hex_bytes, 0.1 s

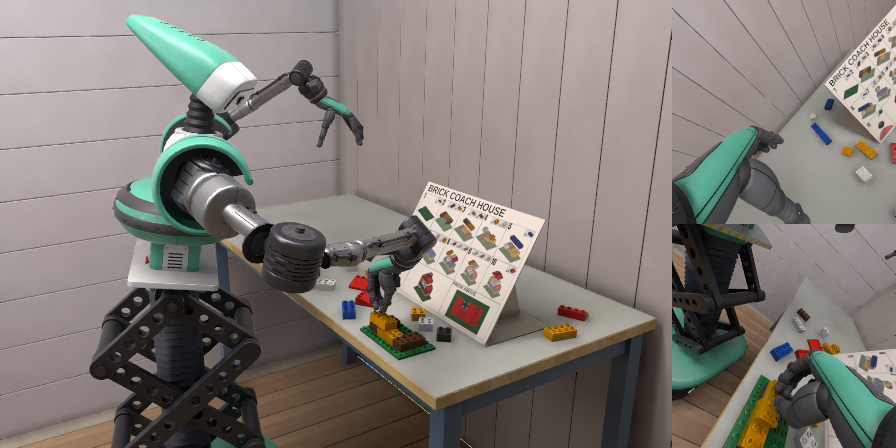R 94 593 1297, -1 100 1, -47 -1 88, 2, tips 15 39 122, 23 56 124, 6 57 124, -10 40 65, -21 39 59. L 7 314 1802, 0 100 0, -97 0 -23, 96, tips 15 12 123, 21 -106 124, 4 -106 125, -13 -107 122, -28 -104 102. Base. Camera 1426, 0 30 96, 100 1 0

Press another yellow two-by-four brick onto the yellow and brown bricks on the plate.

7FE7FF8208107F5800EFF7F97BE8238038208118058168167FA7FC81A807800814800800800800800800000800800800800800800800800800800800800800800800800800800
